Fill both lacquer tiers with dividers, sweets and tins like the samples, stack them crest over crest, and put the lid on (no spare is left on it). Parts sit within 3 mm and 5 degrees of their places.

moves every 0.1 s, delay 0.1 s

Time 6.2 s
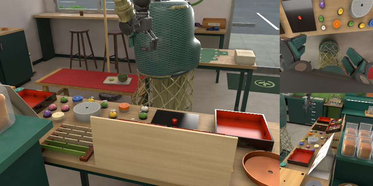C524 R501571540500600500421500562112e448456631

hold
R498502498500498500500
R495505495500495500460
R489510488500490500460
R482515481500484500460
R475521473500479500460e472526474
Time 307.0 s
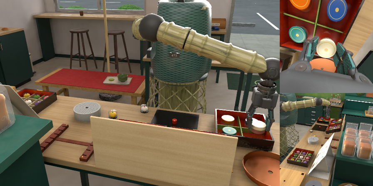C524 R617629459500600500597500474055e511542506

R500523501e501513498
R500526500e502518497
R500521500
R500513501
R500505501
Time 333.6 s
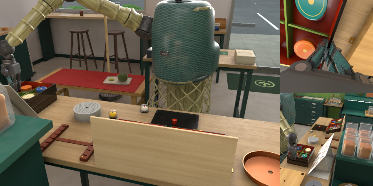C524 R321633563502600498404503529005e395509631

R500502500499500498500
R500501500499500497500
R499501500
R498501501
R496501501
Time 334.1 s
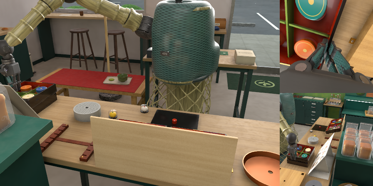C524 R321633563505600497404506529005e394511632

R495501502
R496501502
hold
R499501501500501500500
R500501500500501501500
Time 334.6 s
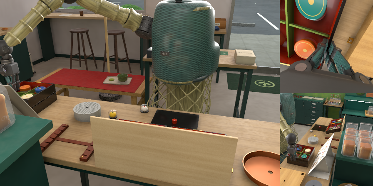C524 R319633563504600497404505529005e393512632

R500502501501501502500
R500502501501500503500
R500502501501500503500
R501502500
R501503500501501501500
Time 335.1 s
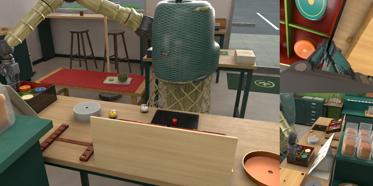C524 R319633563501600498404501529005e394510631

hold
hold
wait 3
R500500500500500500500
hold
hold
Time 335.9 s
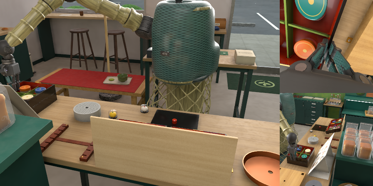C524 R319633563500600498404500529005e395509630

hold
R500500499500500500510
hold
hold
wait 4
R501499500
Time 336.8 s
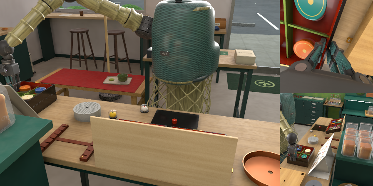C524 R319633563500600498404501529016e395510630

R502497500
R502492500
R501483500
R501470500
R504460499500501500524
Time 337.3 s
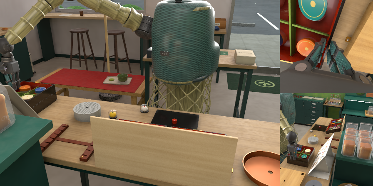C524 R319628563500600498404501529016e396508631

R512460497
R522466495501500500500
R535476490
R546485486
R556492485501500500500e523471496
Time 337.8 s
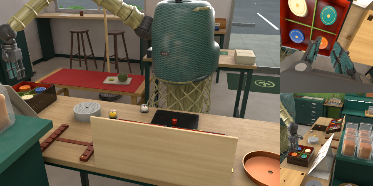C524 R333611559500600499404500529040e406491633

R558496484
R552500486
R541505489
R527507492
R515507496
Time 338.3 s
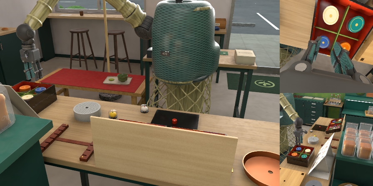C524 R357611553499600500404499529040e415481629

R506504499
hold
R501500499500500500500
hold
hold
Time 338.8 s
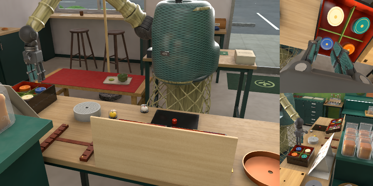C524 R359613552500600500404500529040e416480628

hold
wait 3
R506500498
R513501496
R525502492
R536503488
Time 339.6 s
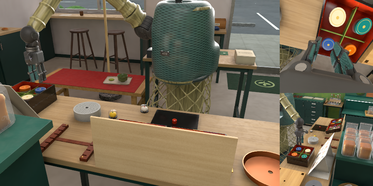C524 R361613552500600500404500529040e417480627

R548505485
R557507482e523487480
R560507480e525488478
R560507480e526489477
R560507480
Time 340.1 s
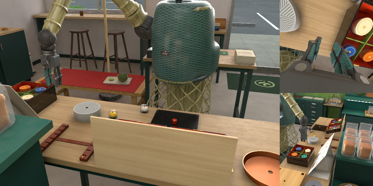C524 R387617543499600500404499529040e429473617

R560507481
R561507481
R561507480
R560507480
R560508481
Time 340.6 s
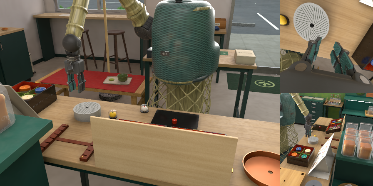C524 R420621533499600500404499529040e446468602

R560508480
R560508480
R560507480
R560507481
R560507481e533504479
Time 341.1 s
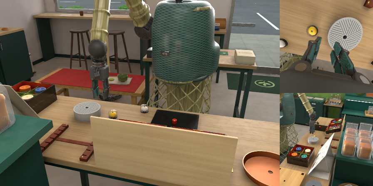C524 R452625522499600500404499529040e466468587

R560508480
R560508480
R560507480
R560507481e528509483
R560508481e511512484
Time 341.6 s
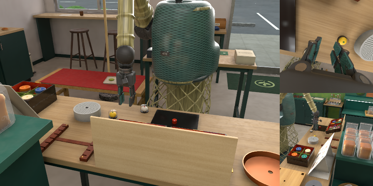C524 R484629512499600500404499529040e487470576

R559508480e500515484
R559508480e496518483
R561508480e494521480
R559507481e496523479
R553507482e499523480
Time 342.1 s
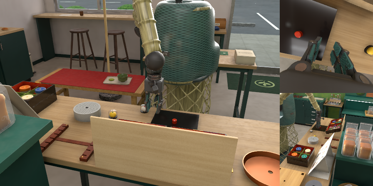C524 R517634502499600500404499529040e491479566

R545506485e497523482
R531504490e495517487
R518502494e496511492
R508501498
hold
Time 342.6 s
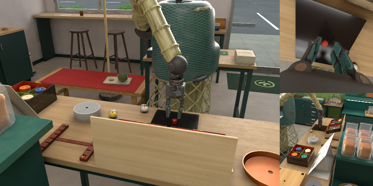C524 R538636495499600500404499530040e490488558

hold
R500500499
hold
hold
hold
hold
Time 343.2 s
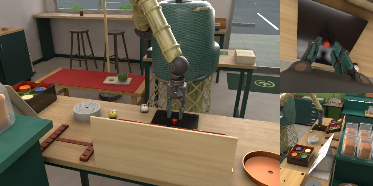C524 R538636495500600500404500529040e490489558

hold
R499500501
hold
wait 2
R500504500e496505497
R500509501e492509494
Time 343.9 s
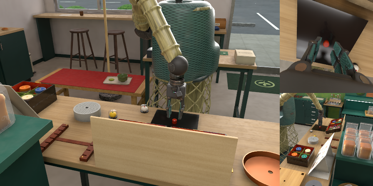C524 R538637495499600500404500529040e490489558

R500516501e490514491
R500519501e493515491
R500515501e495512493
R500508501500500499500e493508496
R500503501e491506498
